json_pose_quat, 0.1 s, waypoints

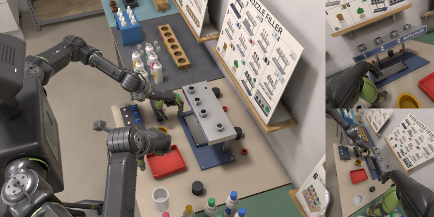R 371 -159 316, -1 -1 -100, 76 65 -1, 72, tips 15 3 125, 24 90 126, 6 90 126, -10 40 66, -22 39 59. L 527 175 77, 19 -33 -93, -98 0 -20, 43, tips 15 -18 124, 24 -76 125, 6 -77 125, -10 -40 66, -21 -39 59. Base. Camera 287 -735 1151, 15 66 -74, 96 -27 -5
{"right": {"position": [0.371, -0.159, 0.316], "rotation": [0.001, -0.420, -0.907, 0.005], "gripper": 0.072, "thumb": [0.015, 0.003, 0.125], "index": [0.024, 0.090, 0.126], "middle": [0.006, 0.090, 0.126], "ring": [-0.010, 0.040, 0.066], "little": [-0.022, 0.039, 0.059]}, "left": {"position": [0.527, 0.175, 0.077], "rotation": [0.046, 0.680, -0.707, 0.187], "gripper": 0.043, "thumb": [0.015, -0.018, 0.124], "index": [0.024, -0.076, 0.125], "middle": [0.006, -0.077, 0.125], "ring": [-0.010, -0.040, 0.066], "little": [-0.021, -0.039, 0.059]}, "base": [0.000, 0.000, 0.000]}

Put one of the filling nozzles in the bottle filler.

{"right": {"position": [0.372, -0.159, 0.316], "rotation": [0.004, -0.421, -0.907, 0.005], "gripper": 0.073, "middle": [0.006, 0.091, 0.126], "little": [-0.021, 0.039, 0.059]}, "left": {"position": [0.502, 0.205, 0.109], "rotation": [0.038, 0.656, -0.748, 0.095], "gripper": 0.040, "thumb": [0.015, -0.020, 0.124], "index": [0.024, -0.075, 0.125], "middle": [0.007, -0.077, 0.125], "ring": [-0.010, -0.040, 0.067]}}
